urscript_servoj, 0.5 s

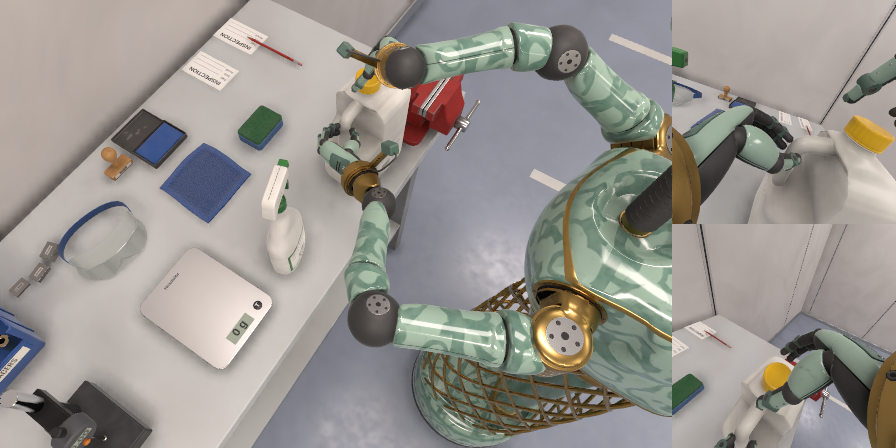R joints 132 -9 45 55 107 86 -40, 530 -83 297, 50 6 -87, 12 -99 0, 64, tips 12 1 105, 18 77 106, 3 77 106. L joints 96 32 71 100 8 35 -9, 530 -12 205, 32 -87 -38, -94 -34 0, 16, tips 13 -24 105, 18 -54 105, 3 -53 105. Torso joints 773. Camera 218 461 969, 26 -36 -90, -83 -55 -2
servoj([2.3077, -0.1549, 0.7818, 0.9620, 1.8617, 1.5068, -0.7064]) # right
rq_move(53) # right
set_thumb([0.012, 0.001, 0.105]) # right
set_index([0.018, 0.077, 0.106]) # right
set_middle([0.003, 0.077, 0.106]) # right
servoj([1.6679, 0.5544, 1.2322, 1.7521, 0.1345, 0.6136, -0.1546]) # left
rq_move(203) # left
set_thumb([0.013, -0.024, 0.105]) # left
set_index([0.018, -0.054, 0.105]) # left
set_middle([0.003, -0.053, 0.105]) # left
set_torso([0.773])

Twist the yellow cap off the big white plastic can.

servoj([2.3221, -0.1434, 0.7805, 0.9966, 1.8655, 1.5155, -0.6830]) # right
set_index([0.018, 0.078, 0.106]) # right
servoj([1.6654, 0.5570, 1.2336, 1.7500, 0.1313, 0.6076, -0.1532]) # left
rq_move(127) # left
set_thumb([0.013, -0.013, 0.105]) # left
set_index([0.018, -0.066, 0.106]) # left
set_middle([0.003, -0.068, 0.105]) # left
